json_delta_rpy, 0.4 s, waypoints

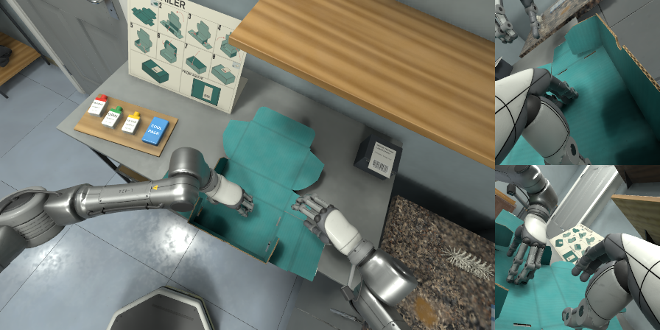R 642 -307 122, 32 48 -82, 45 68 58, 50, tips 13 18 133, 25 84 135, 6 84 136, -11 84 132. L 622 -102 16, 1 -2 -100, -5 100 -2, 104, tips 9 8 133, 25 -113 135, 7 -113 135, -11 -113 132. Base. Camera 452 -132 738, 41 2 -91, 31 -94 12

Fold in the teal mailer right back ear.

{"right": {"position": {"x": 70.6, "y": -52.0, "z": -26.5}, "rotation": {"roll": 4.1, "pitch": -2.3, "yaw": -6.6}, "thumb": {"thumb_x": 0.2, "thumb_y": 0.4, "thumb_z": 0.7}, "index": {"index_x": -0.3, "index_y": 0.0, "index_z": 0.7}, "middle": {"middle_x": 0.0, "middle_y": 0.1, "middle_z": 0.0}, "ring": {"ring_x": 0.0, "ring_y": -0.1, "ring_z": 0.0}}, "left": {"position": {"x": -1.0, "y": 2.4, "z": -13.1}, "rotation": {"roll": 2.4, "pitch": 1.0, "yaw": -0.1}, "grip": 0.87, "thumb": {"thumb_x": 0.0, "thumb_y": -2.1, "thumb_z": 1.1}, "index": {"index_x": 0.0, "index_y": -0.1, "index_z": 0.1}, "middle": {"middle_x": 0.2, "middle_y": 7.9, "middle_z": 2.8}, "ring": {"ring_x": 0.1, "ring_y": 0.3, "ring_z": -0.1}}, "base": {"forward": -0.1, "left": 0.1, "turn_left": 0.0}}
